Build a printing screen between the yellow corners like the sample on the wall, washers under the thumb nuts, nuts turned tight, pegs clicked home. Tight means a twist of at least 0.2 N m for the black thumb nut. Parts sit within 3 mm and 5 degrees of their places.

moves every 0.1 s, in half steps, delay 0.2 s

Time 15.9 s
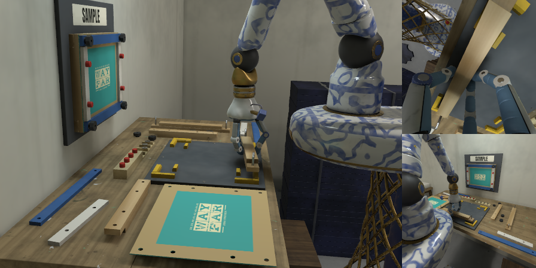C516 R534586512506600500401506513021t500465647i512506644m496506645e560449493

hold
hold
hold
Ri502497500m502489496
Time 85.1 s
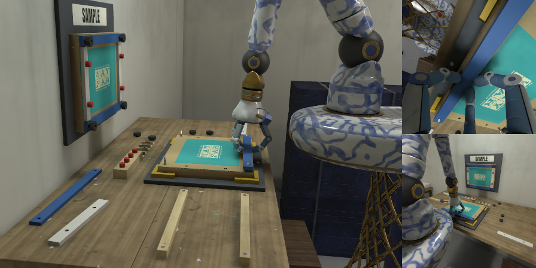C516 R535588514495600501401495511024t500475632i513511631m486511630e558446512

R500502500
R500504500t500504498i501497498m500497499
Rt500499500i507501501m493501501
R500500500t500496500i512504502m489503502
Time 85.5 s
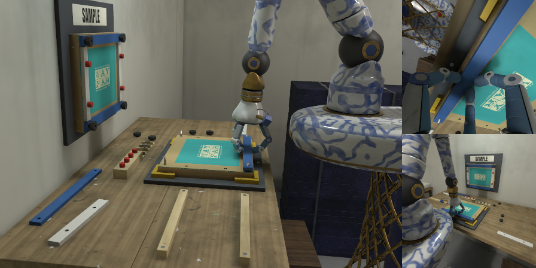C516 R535588514495600501401494511024t500475632i513511631m486511630e558446512

R500500500t500495500i512504502m489504502
Ri509503501m492503501
Ri504501500m497502500
Ri501500500m499500500
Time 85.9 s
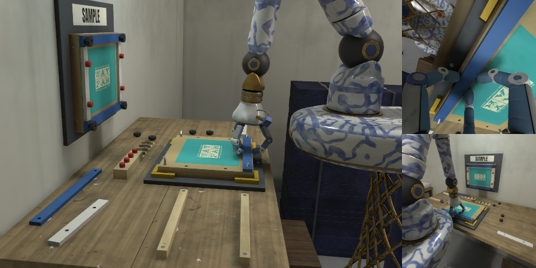C516 R535589514495600501401494511038t500472632i522514632m477513632e557447512

R500498500
R500486500t500501500
R500470500
R502456500
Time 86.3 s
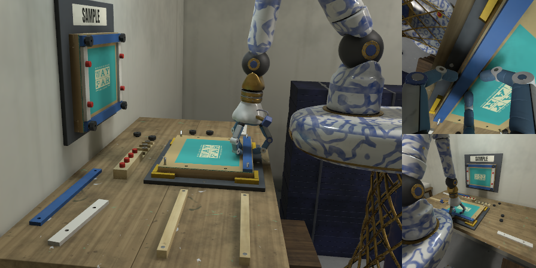C516 R535589514495600501401495511044t500470632i526515632m474515632e557447512

R502450500
R500456500
R500468500
R500484500
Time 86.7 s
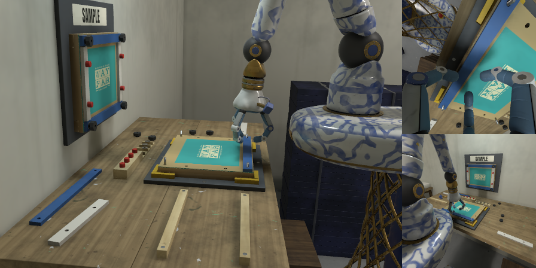C516 R535579514494600501401494511043t500471632i526515632m474514632e567441510

hold
hold
hold
B506506500
B515515500
